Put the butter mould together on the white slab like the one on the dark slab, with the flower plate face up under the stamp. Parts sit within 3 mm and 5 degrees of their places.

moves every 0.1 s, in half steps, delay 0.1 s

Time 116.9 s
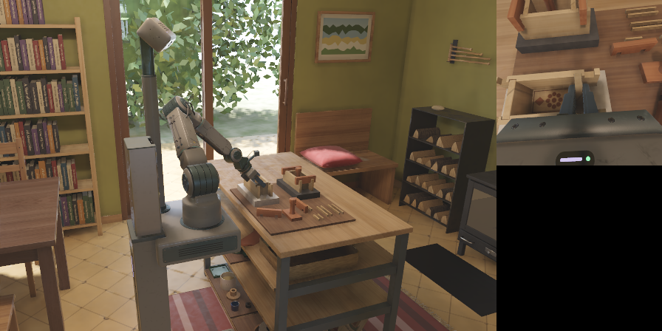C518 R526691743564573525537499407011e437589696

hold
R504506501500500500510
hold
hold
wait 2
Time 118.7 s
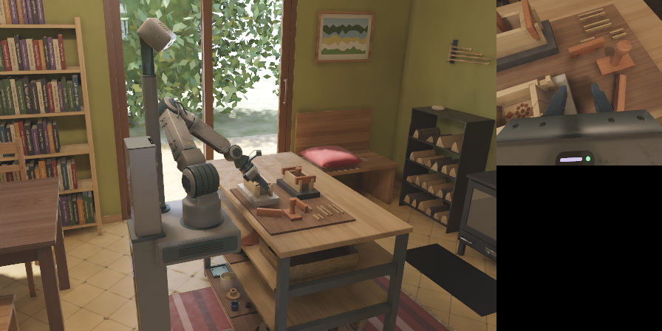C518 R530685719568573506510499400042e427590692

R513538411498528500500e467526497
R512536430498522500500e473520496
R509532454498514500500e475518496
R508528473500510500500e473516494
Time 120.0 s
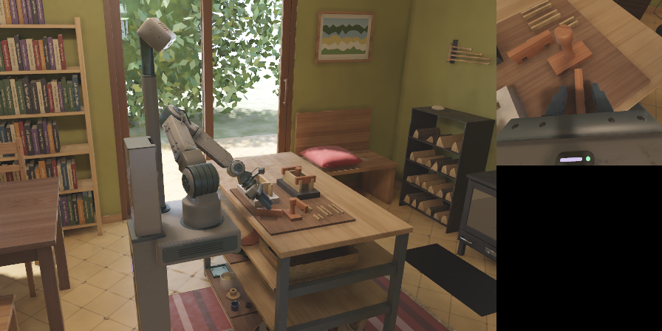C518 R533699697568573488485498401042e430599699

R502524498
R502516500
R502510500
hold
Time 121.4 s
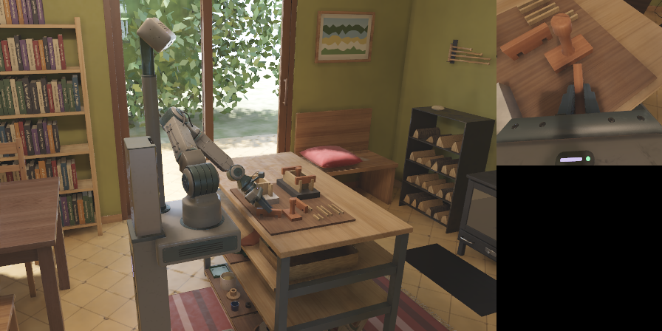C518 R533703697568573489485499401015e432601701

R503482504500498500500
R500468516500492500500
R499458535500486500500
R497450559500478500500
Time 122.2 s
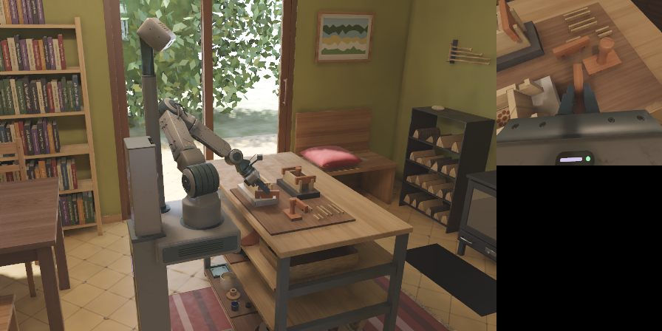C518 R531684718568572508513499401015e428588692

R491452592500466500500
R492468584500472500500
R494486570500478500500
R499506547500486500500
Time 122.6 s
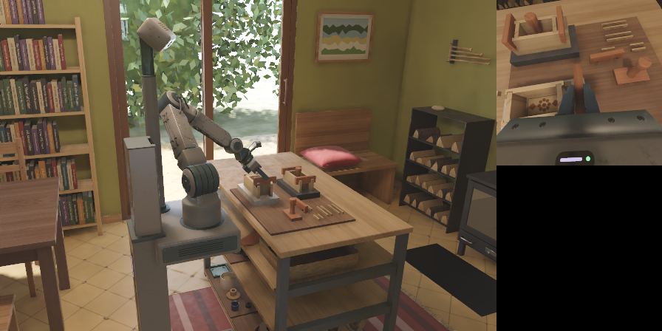C518 R529676734566573520531498405015e431583689

R500520526502492502500
R501518510502496502500
R504510501500498500500
hold
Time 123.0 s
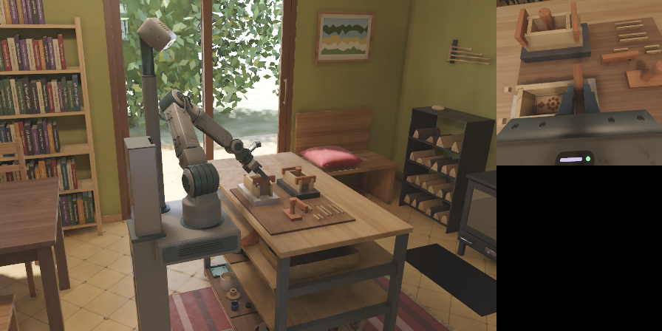C518 R528678739564573525536499407015e435581690

R502504500
hold
R504510499
R504514499
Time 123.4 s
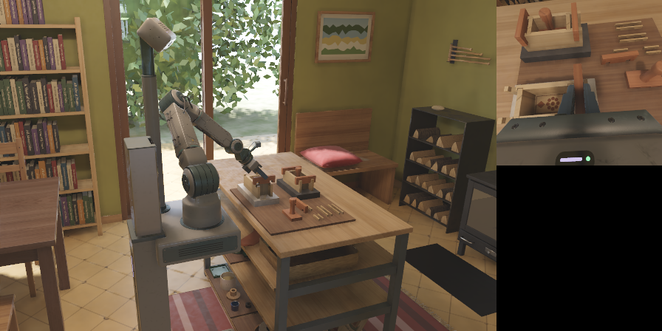C518 R528678739564573525536499407015e435582690

R504516499500500502500
R504516499
R504518499
R502516502
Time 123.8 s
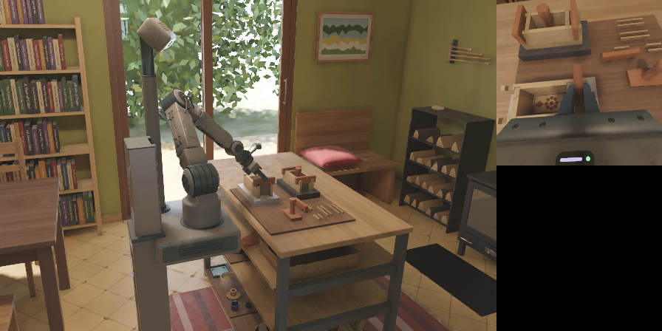C518 R528681738564573525536500407015e437582691

R502512502
R502510500
R504510499
R504512499
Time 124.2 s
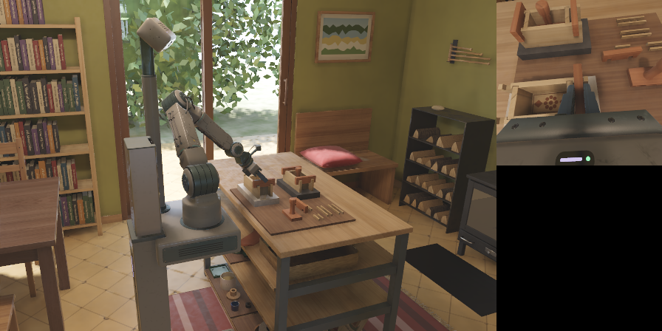C518 R528682738564573525536500407015e437582692

R504514499
R504514499
R502514500
R502512502
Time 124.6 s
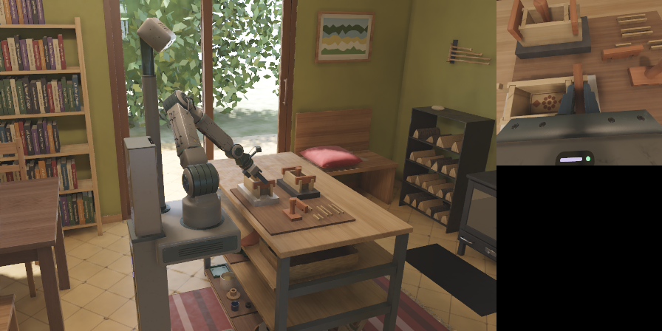C518 R528685738564573525536500407015e438583693

R502510502
R504508499
hold
R504506499500500500500
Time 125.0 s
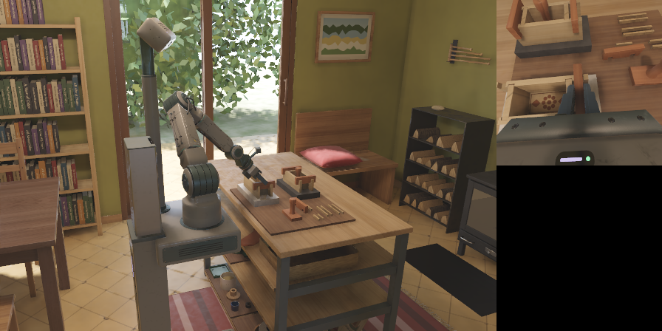C518 R528685739564573525537500407015e438583693

hold
R504506499500500500510
hold
hold
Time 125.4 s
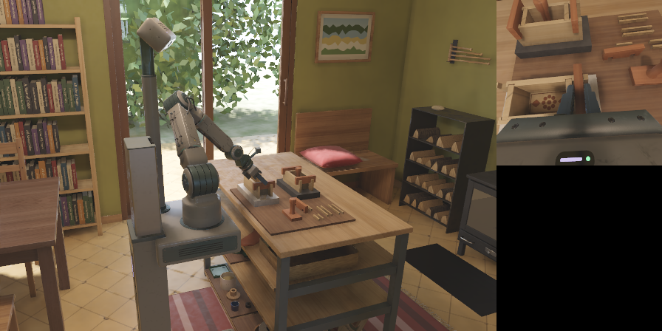C518 R528685738564573525536500407025e439583693

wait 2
R502494502
R504478499498500500507
R508470497498508502500e441500472
R513472494499516506516e435516481
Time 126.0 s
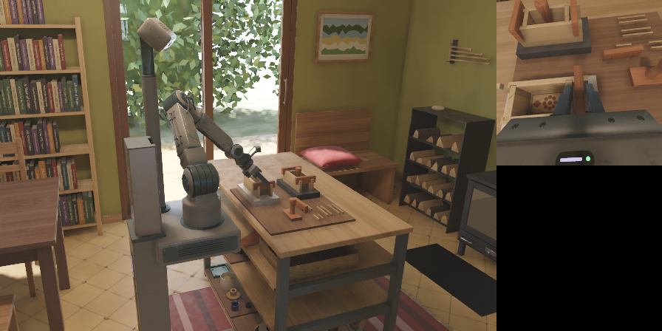C518 R528683738564573525536500407026e437582692

R529482488497526508500e441532495
R540492484497532508500e455544509
R545502477497536508500
R543510479498536510500
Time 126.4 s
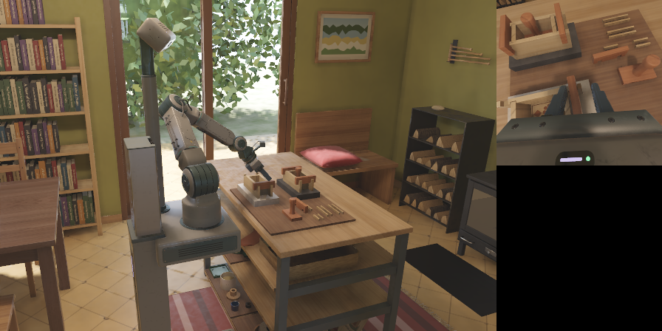C518 R533678736563576513520500402042e433588694

R541514480499536510500
R540518482499536510500
R538518482500536512500
R536518485502536512500
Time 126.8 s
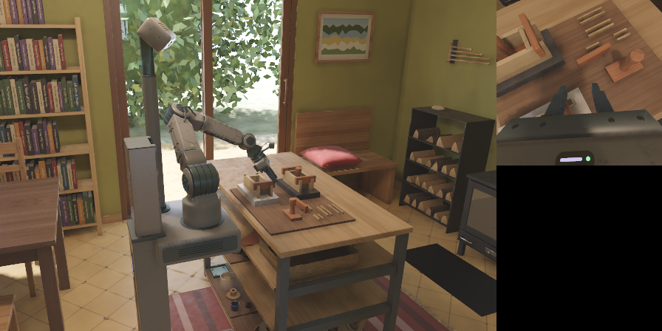C518 R541680731559581496494499400042e437598701

R536518485501536510500
R534518485501536510500
R532518485503536510500
R532520485505536509500
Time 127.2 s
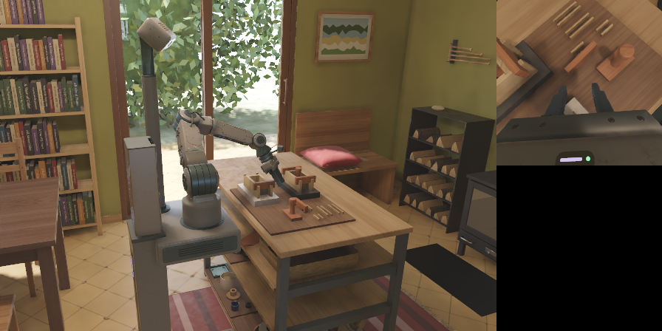C518 R548683728550585482468499405042e446606707

R532518485505536509500
R534518487505536509500
R534518487505536509500
R535518489507536509500
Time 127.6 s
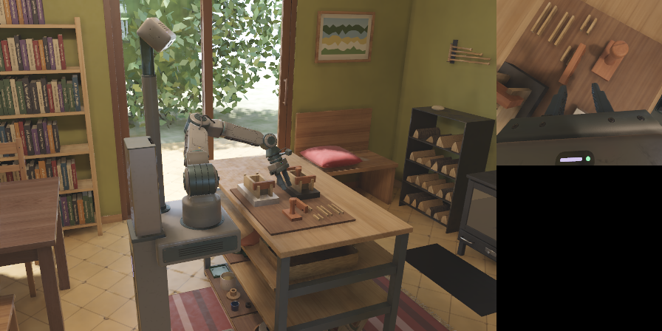C518 R554686724538589473444499417042e457611711

R537518488507536509500
R537520488507536509500
R538522486507536507500
R538524486509534507500
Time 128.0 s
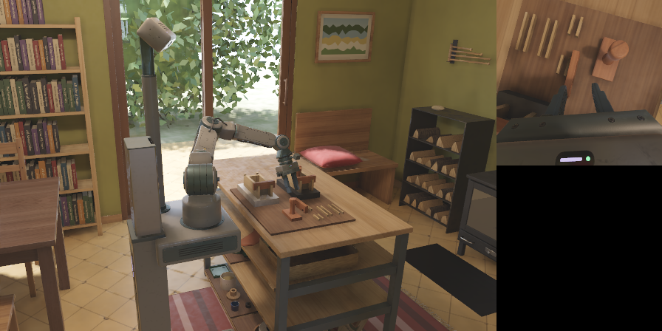C518 R561690721524592469425498434042e470614712

R535524489509530507500
R531524491507526505500
R524522496504520501500
R514520500504514501500
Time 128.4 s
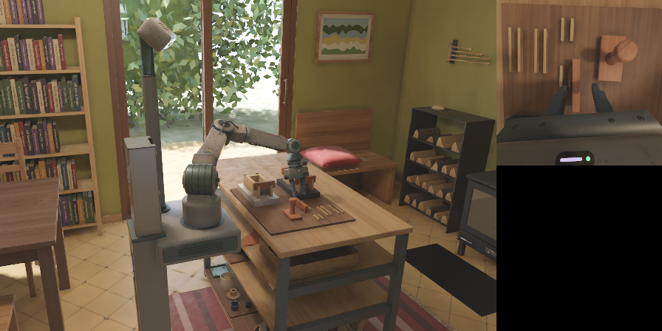C518 R568695718513595470411498455042e483619712

R508514501504508501500
hold
hold
hold
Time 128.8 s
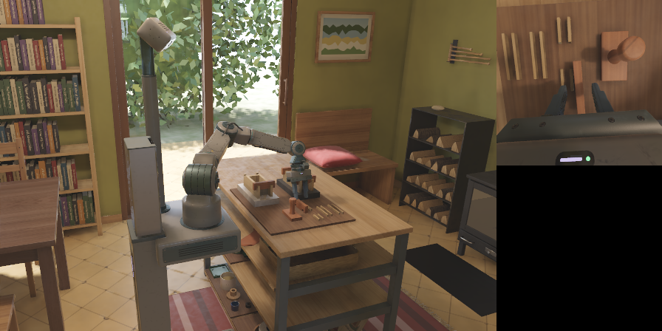C518 R569697718511595472409498459042e485619712

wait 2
R503502506
hold
R505502503
hold
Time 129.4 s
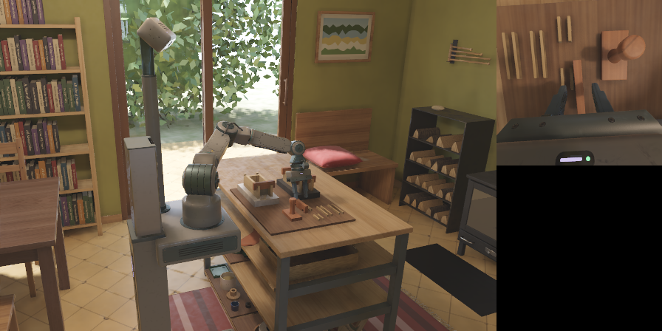C518 R569697718511595472409498459042e485619712

hold
R503516504
R503528504500500498500
R503534504
R503532504
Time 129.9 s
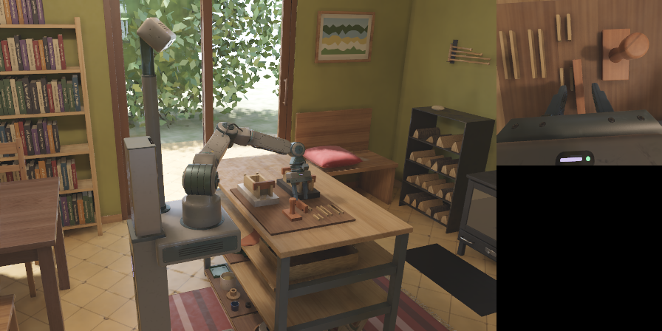C518 R569700718512595472409499459042e485621712

R503524504
R505516503
hold
R502506502
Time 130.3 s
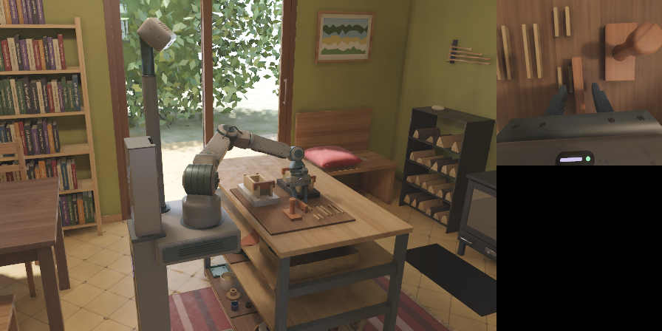C518 R569704718512595471409499459042e485623712

R502504502500500500460
R502504502500500500460
R505502503500500500462
hold
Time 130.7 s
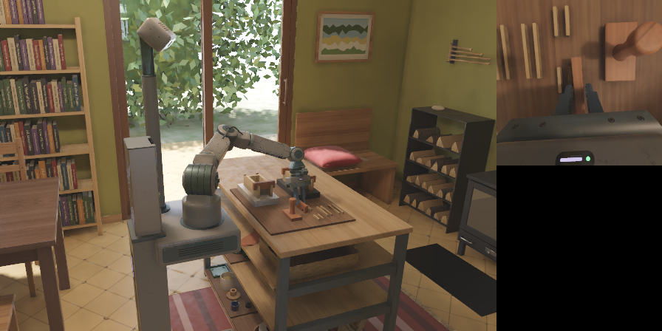C518 R569704718512595472409499459015e485623712

hold
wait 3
R502494502
R502480502500498500500
R503458504500490500500
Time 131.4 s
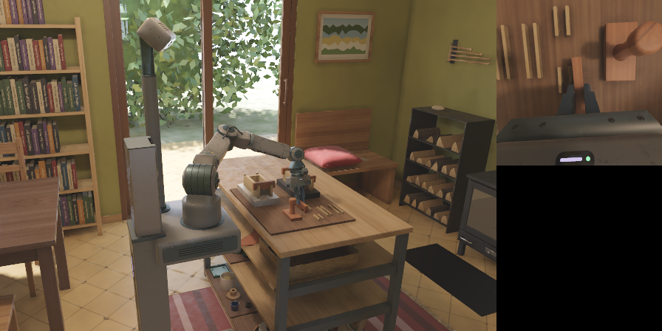C518 R569703718512595472409499459015e485623712

R501438506500480500500
R494422513498470500500
R485414520498464500500
R476420528500460500500
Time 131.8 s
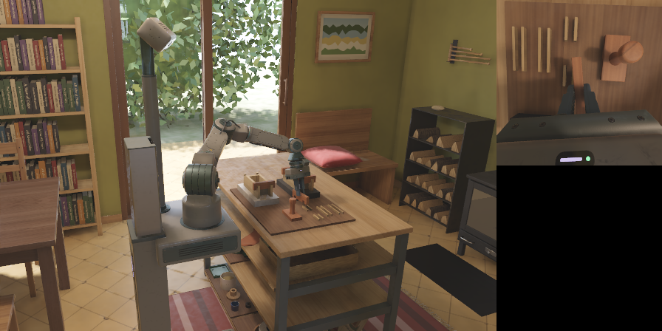C518 R568691719515595473415499447015e481615711

R469432537500460500500
R460448544498460502500
R455460551498460500500
R451472554500460500500
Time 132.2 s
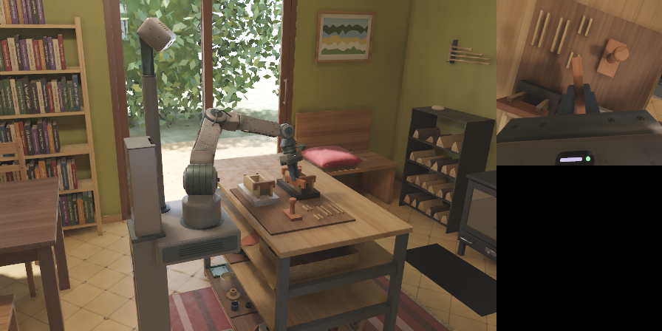C518 R562676726522595479434499425015e472603709

R449482554500462500500
R448494556500462500500
R448500558500460500500
R446504559500460500500
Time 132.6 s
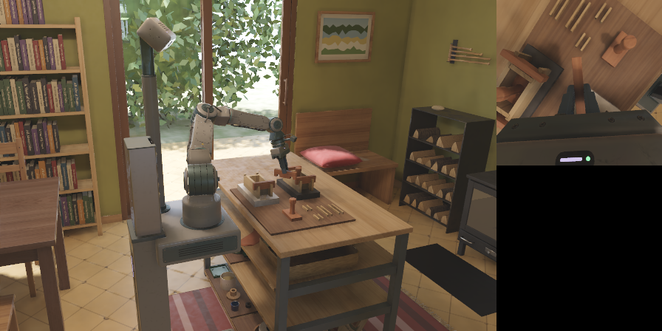C518 R550671737527595486457499410015e462598707

R446508559500460500500
R444512559500460502500
R444512559500462502500
R442512559500462500500
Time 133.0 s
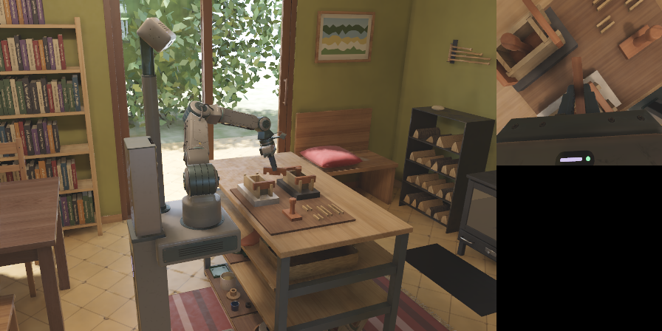C518 R538672749530595494485498401015e455596705

R440514561500460500500
R437514564500460500500
R437514566502462500500
R440516561502466500500
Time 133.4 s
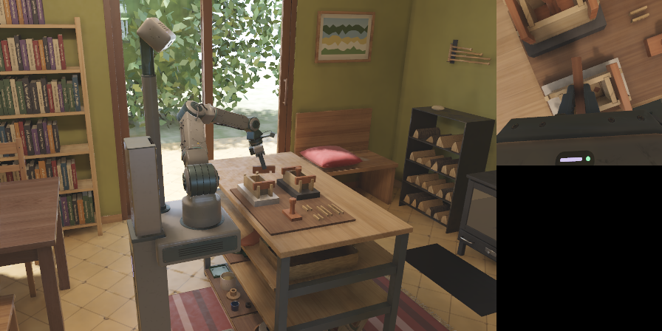C518 R525674762530595503514498401015e450595704

R449518552500472500500
R465522538500480500500
R479524525500486500500
R492516513
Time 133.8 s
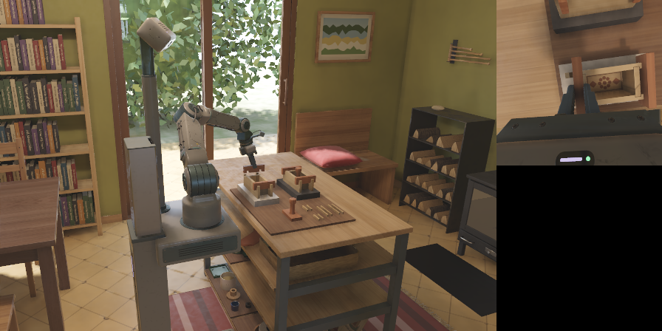C518 R514678772529595509534499406015e446597704

R499506504500498502500
hold
hold
hold
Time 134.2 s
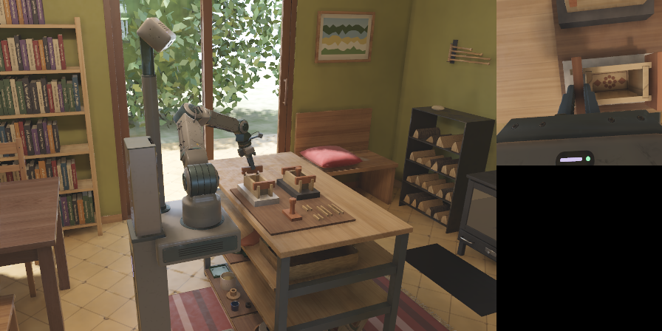C518 R513680773528596510537499407015e446598704

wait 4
R500506502
R500510500500500498500
R500514500
R502514500
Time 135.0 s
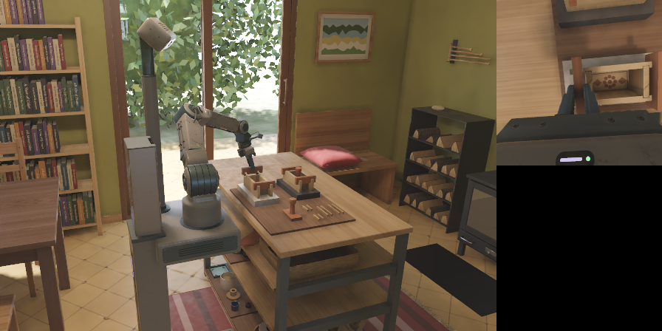C518 R513680773528595510537499407015e446598704

R502514502498500500500
R502514502
R502512502
R502510502
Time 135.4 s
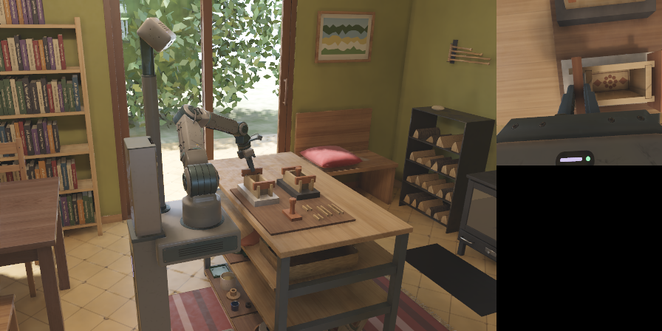C518 R512683773528595509537498407015e446600705

R502508502
R502510502
R502510502
R502512502
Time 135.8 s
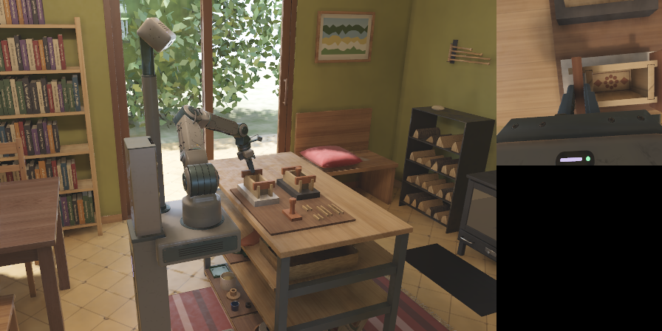C518 R512684773529595509537498407015e446600705

R502512502
R502512502
R502510502
hold
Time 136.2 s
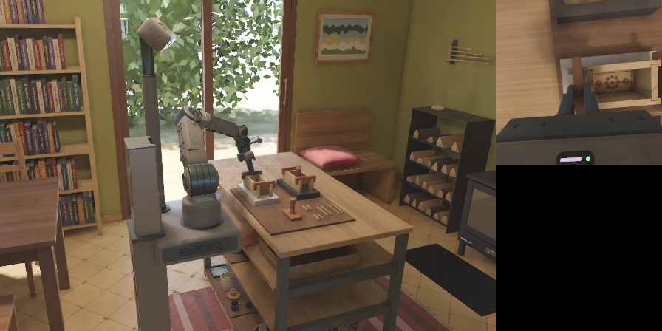C518 R512686773528595509537498407015e446601705

hold
R502506502500500500510
hold
hold
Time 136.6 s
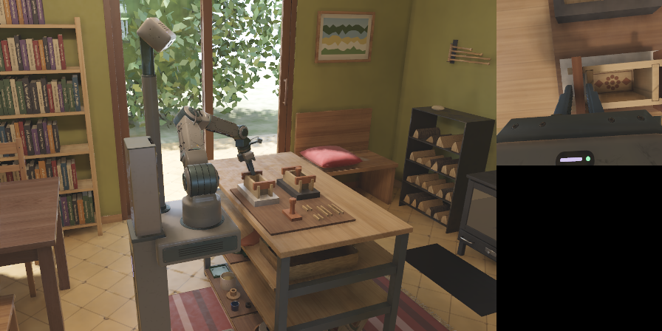C518 R512686773528595509537498407025e446601705

hold
R502502500
R502488500
R506472497500498500507
R516462484502490498500
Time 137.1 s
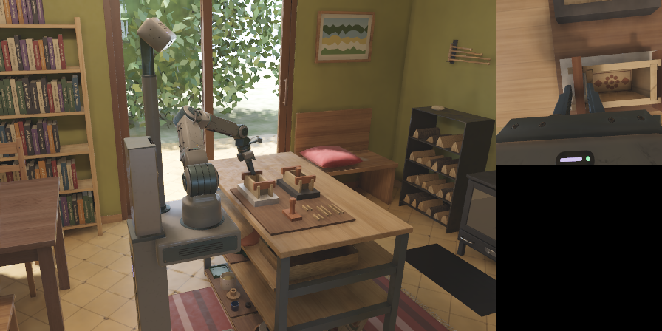C518 R512685773529595509537498407025e446601705

R527464464503480495530
R538472446505472493500
R547482434505468491500
R549488432504466489500
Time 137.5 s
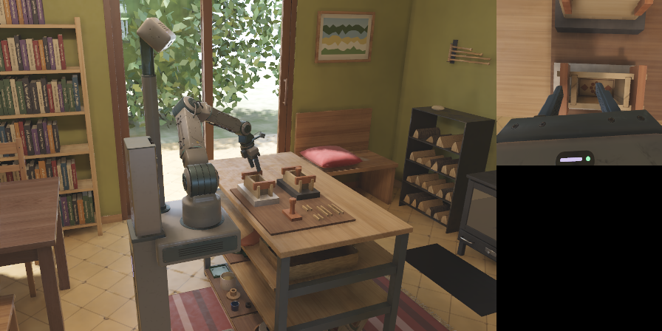C518 R518677764530594517551499414056e446590700

R547490434505464491500
R544490439505464493500
R542492443505466493500
R537494448505468493500
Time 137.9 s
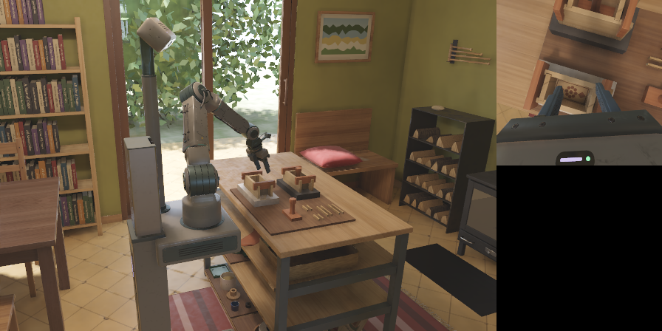C518 R527674751530591529571499429056e456574690

R533494453505470493500
R532494455505472495500
R528496457506474497500
R527496462506474497500
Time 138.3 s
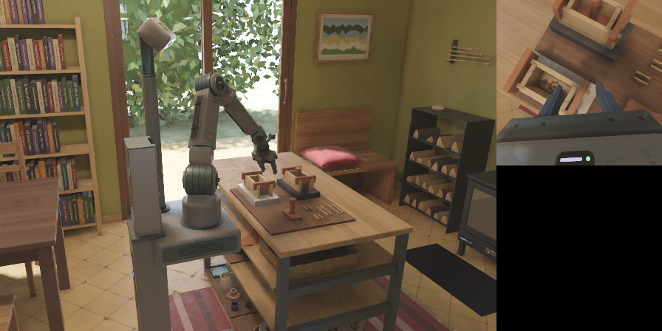C518 R534672741527588539584499446056e473562678

R525496464505474495500e566458411
R523496466506476497500
R523496466506476497500
R523496464506476499500
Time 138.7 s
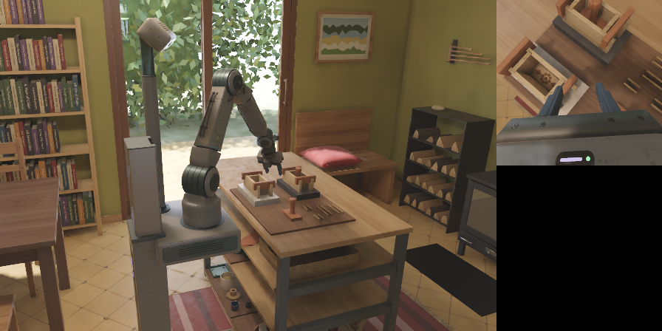C518 R538670734521585547592499461056e491556664

R527494462506474499500
R530490455508470499500
R533490451510466499500
R536492444510464501500
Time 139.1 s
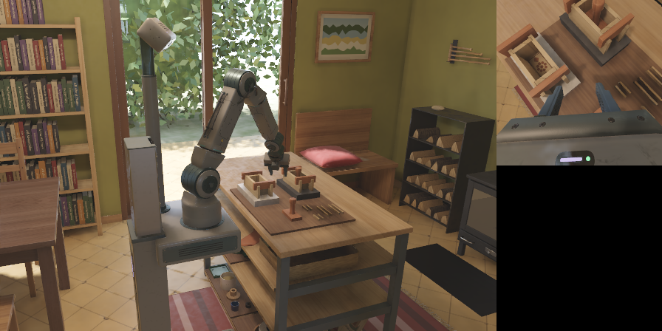C518 R544668724512582555598499480056e504554651

R536494444510464501500
R538500442510464501500
R538510440510464502500
R537524438510464502500
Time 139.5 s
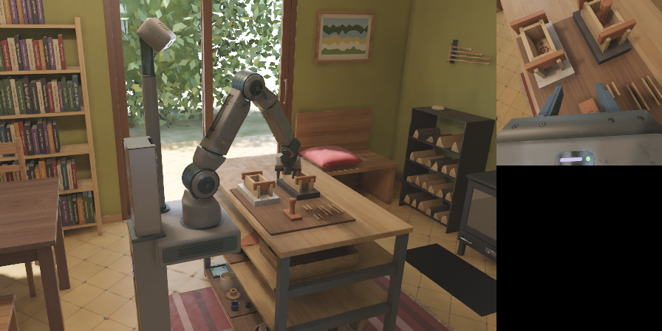C518 R551667712497578563600499506056e511555643

R536538442510466502500
R526550458508470503500
R517554475507476503500
R509548491505482503500
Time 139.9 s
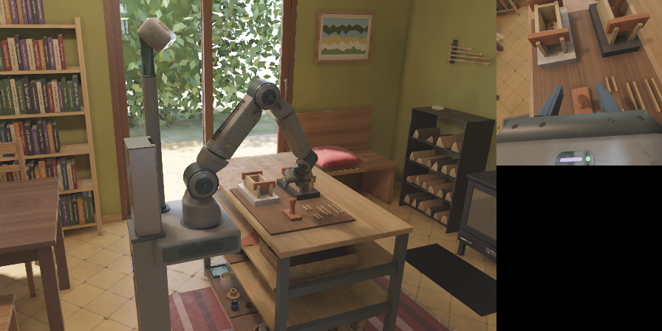C518 R557675701481573566596499529056e524562639

R504536497502488502500
R502520500
hold
hold
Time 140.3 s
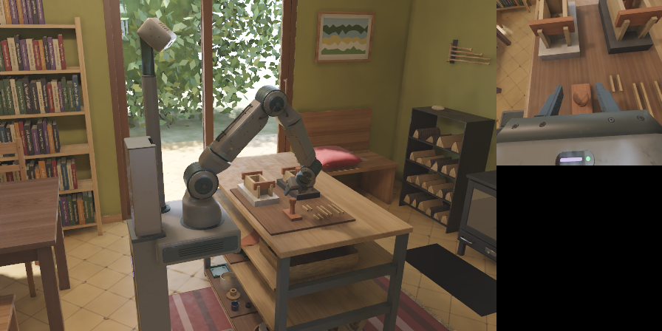C518 R557681700476572565593499536056e531568639

hold
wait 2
R506502501
hold
hold
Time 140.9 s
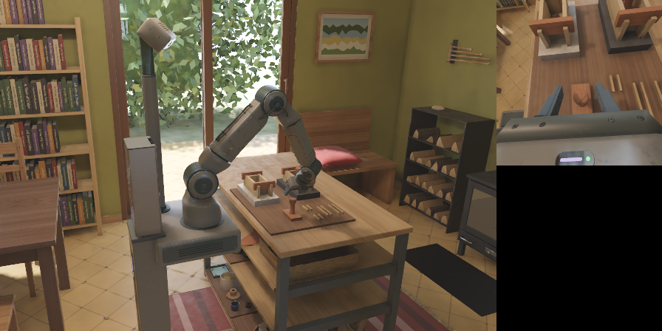C518 R557681700476572565594499535056e531568639

hold
R502514500
R502528500
R504538501
R505540503
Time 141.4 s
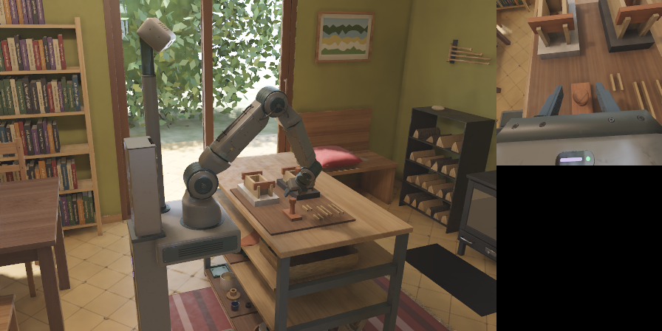C518 R557683700476572565594499535056e533570639

R504536501
R504530501
R504522501
R502514502
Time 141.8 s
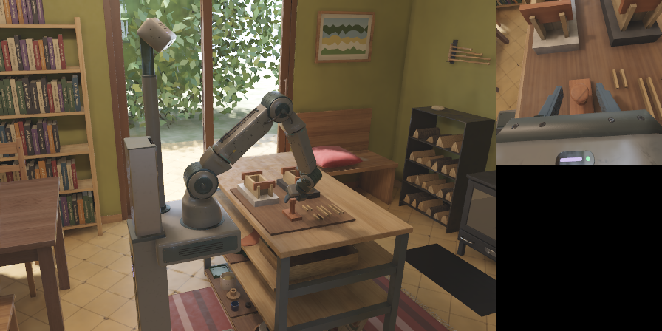C518 R557690700476572565594499535056e537574640

hold
R504504499500498502500
R504504501500498502460
R504504501500500500460
